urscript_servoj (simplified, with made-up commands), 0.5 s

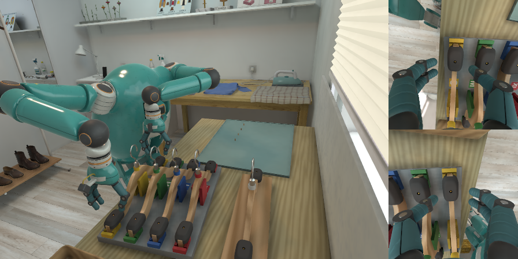R joints 80 111 -71 109 -75 77 -1, 380 -487 102, -6 -1 -100, -95 -32 6, 59, tips 0 -38 145, 12 38 146, -12 38 146. L joints 117 9 -75 98 -88 86 130, 281 -172 104, -2 -4 -100, 96 29 -3, 60, tips 0 38 145, 12 -38 147, -12 -38 147. Torso joints 425. Base. Camera 917 -783 563, -53 75 -40, 83 56 -7
right: servoj([1.3895, 1.9382, -1.2435, 1.8984, -1.3166, 1.3353, -0.0186])
right: rq_move(136)
right: set_thumb([0.000, -0.038, 0.145])
right: set_index([0.012, 0.038, 0.146])
right: set_middle([-0.012, 0.038, 0.146])
left: servoj([2.0344, 0.1642, -1.3113, 1.7102, -1.5288, 1.4935, 2.2714])
left: rq_move(135)
left: set_thumb([0.000, 0.038, 0.145])
left: set_index([0.012, -0.038, 0.147])
left: set_middle([-0.012, -0.038, 0.147])
set_torso([0.425])
set_base([0.000, 0.000, 0.0000])

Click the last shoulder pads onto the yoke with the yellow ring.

right: servoj([1.4676, 2.0763, -1.1037, 1.9095, -1.2027, 1.5057, -0.0739])
right: rq_move(94)
right: set_thumb([0.000, -0.049, 0.146])
right: set_index([0.012, 0.047, 0.146])
right: set_middle([-0.012, 0.048, 0.146])
left: servoj([2.1994, 0.1625, -1.1625, 1.6703, -1.3715, 1.6265, 2.2995])
left: rq_move(94)
left: set_thumb([0.000, 0.048, 0.146])
left: set_index([0.012, -0.048, 0.146])
left: set_middle([-0.012, -0.048, 0.147])
set_base([0.000, 0.000, 0.0001])
